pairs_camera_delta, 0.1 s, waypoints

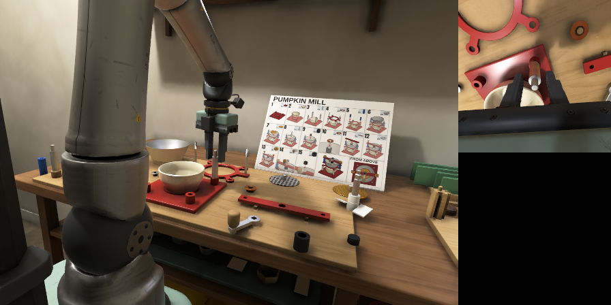R -38 10 720, -5 96 26, 79 20 -58, 34. Base. Camera 1117, 5 -96 -26

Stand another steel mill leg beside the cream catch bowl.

position x=-8 y=-41 z=-11 rotation rx=+0.5 ry=+0.0 rz=+0.2 grip=+4 | base forward=+0 left=+1 turn_left=+0.0
